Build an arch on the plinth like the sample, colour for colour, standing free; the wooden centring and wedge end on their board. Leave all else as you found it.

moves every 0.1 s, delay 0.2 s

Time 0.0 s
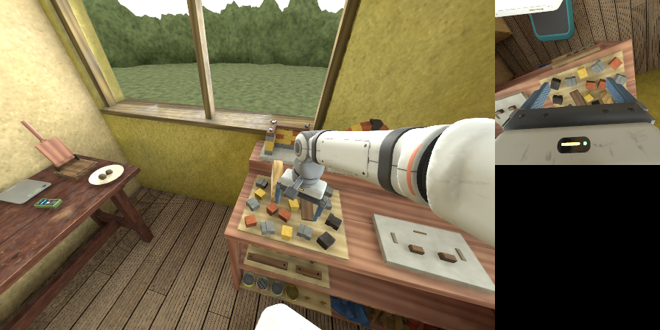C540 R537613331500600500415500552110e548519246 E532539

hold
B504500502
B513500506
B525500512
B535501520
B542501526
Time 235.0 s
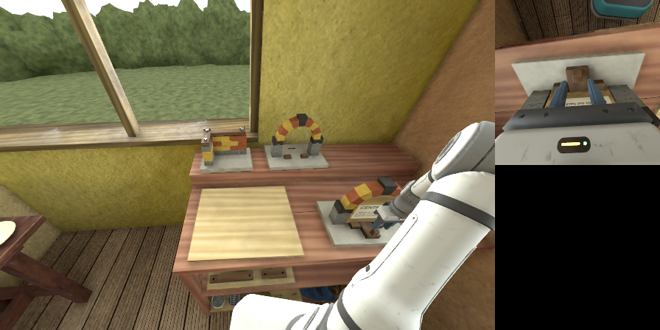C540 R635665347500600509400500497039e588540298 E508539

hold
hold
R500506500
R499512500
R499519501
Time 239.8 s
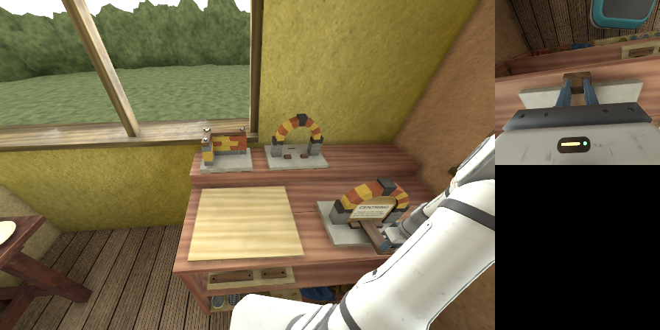C540 R636671330500600507400500499022e591539292 E508539

R499499515
R499499515
R500499515
R500500515
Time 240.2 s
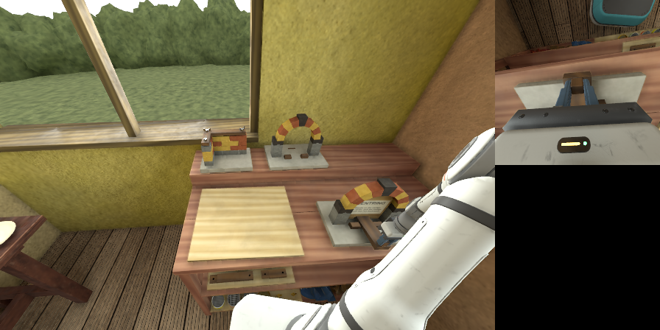C540 R635671336500600507400500499022e591540295 E508539

R499500515
R499499515
R500499515
R500500515
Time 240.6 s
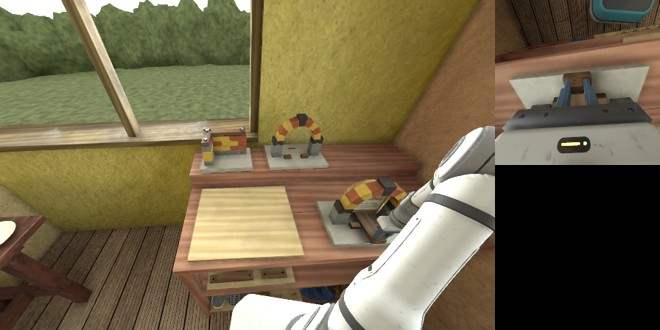C540 R635672341500600507400500499022e591542297 E508539

R500500514
R499500512
R500499509
R500499505
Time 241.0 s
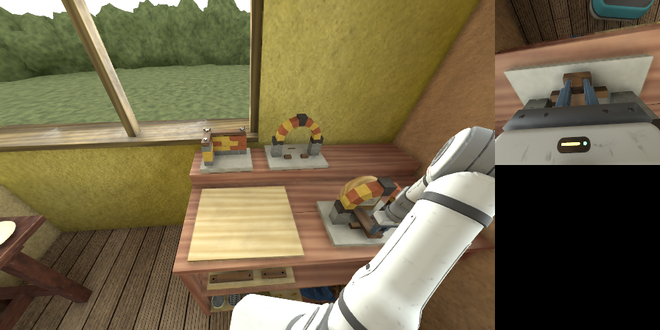C540 R635672347500600507400500499022e591543300 E508539

hold
hold
R500498494
R500497487
R500495477
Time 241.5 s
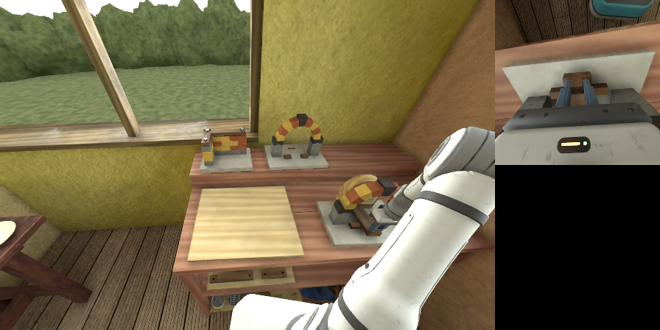C540 R635672349500600507400500498022e591544302 E508539

R501494471
R501494467
R501494466
R501494466
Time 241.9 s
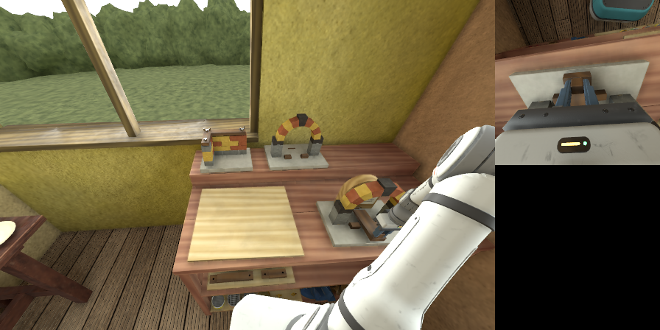C540 R635670341500600508400500499022e590541297 E508539

R500493465
R497492458
R491491452
R478491454
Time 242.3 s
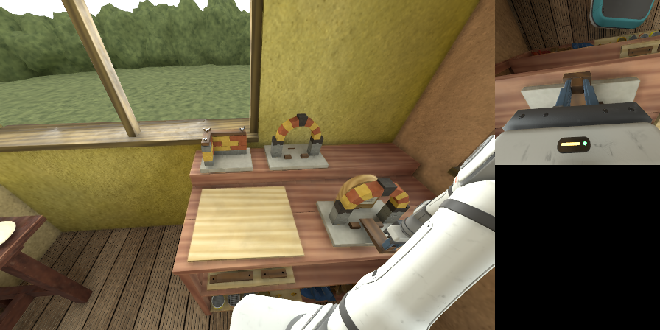C540 R635667325500600508400500498022e588535286 E508539

R464492464
R451494481
R445497496
R443499509500499500500
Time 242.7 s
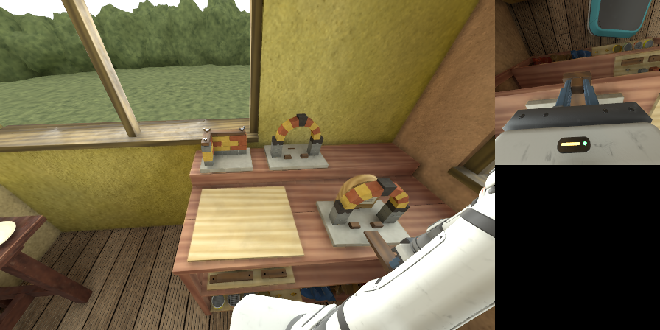C540 R625664308500600508400500499022e579528278 E508539

R444500517
R446501523
R447501526
R449501530
